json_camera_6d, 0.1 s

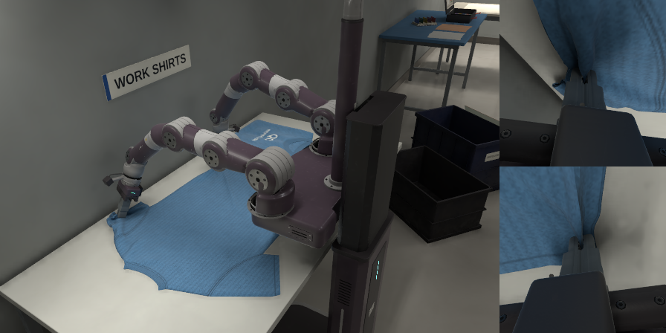R -114 -15 1803, 4 86 50, -83 -25 50, 4. L -461 169 1506, -32 91 27, 53 41 -74, 4. Base. Camera 904, -4 -86 -50
{"right": {"position": [-0.114, -0.015, 1.803], "rotation": [-0.555, 0.437, -0.708, -0.831, -0.252, 0.496], "gripper": 0.004}, "left": {"position": [-0.461, 0.169, 1.506], "rotation": [0.785, 0.096, 0.612, 0.528, 0.413, -0.742], "gripper": 0.004}, "base": [0.000, 0.000, 0.000]}

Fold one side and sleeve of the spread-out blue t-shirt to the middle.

{"right": {"position": [-0.113, -0.013, 1.803], "rotation": [-0.556, 0.435, -0.708, -0.830, -0.250, 0.498], "gripper": 0.005}, "left": {"position": [-0.461, 0.169, 1.504], "rotation": [0.781, 0.093, 0.618, 0.536, 0.409, -0.739], "gripper": 0.005}, "base": [0.000, 0.000, 0.000]}
